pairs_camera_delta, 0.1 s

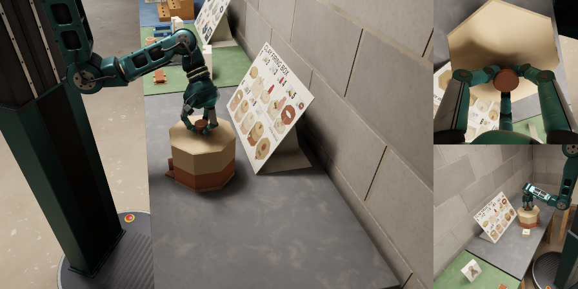R -44 -50 955, -3 75 65, -65 -51 56, 19, tips 0 -19 151, 16 9 152, -14 8 152. Base. Camera 725, -1 -78 -62

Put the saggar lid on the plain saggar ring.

position x=+0 y=+1 z=+1 rotation rx=+0.0 ry=-0.1 rz=+0.1 grip=+1 thumb thumb_x=+0 thumb_y=-1 thumb_z=+0 index index_x=+1 index_y=+1 index_z=+0 middle middle_x=-1 middle_y=+1 middle_z=+0 | base forward=+0 left=+0 turn_left=+0.0
